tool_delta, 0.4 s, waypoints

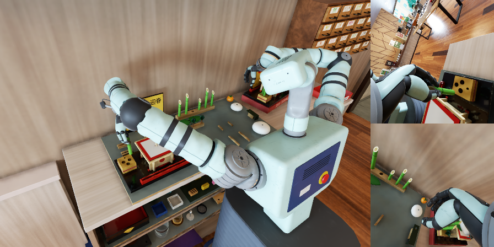R 351 527 1020, 0 100 0, -29 0 96, 26, tips 13 20 104, 20 58 105, 5 59 105. L -200 616 658, 24 97 2, -10 0 99, 5, tips 13 -29 105, 20 -46 105, 4 -49 105. Base. Camera 1584, 3 62 78, 100 -5 0

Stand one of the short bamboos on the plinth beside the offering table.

R499501501500500500499t500500500i500499501m500500500 L512494528499500493495t499488496i499502499m501509496 B500500500
